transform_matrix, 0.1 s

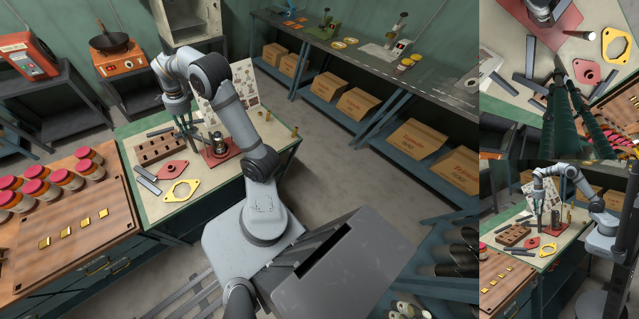R 594 37 172, -1 4 -100, -99 11 1, 31. Base. Camera -1 129 746, 46 -31 -83, -56 -83 0
matrix: -0.106 -0.994 -0.008 0.594 -0.994 0.105 0.036 0.037 -0.035 0.011 -0.999 0.172; gripper: 0.031
base: 0.000 0.000 0.000

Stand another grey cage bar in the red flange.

matrix: -0.165 -0.986 -0.004 0.591 -0.986 0.165 0.036 0.033 -0.035 0.010 -0.999 0.172; gripper: 0.025
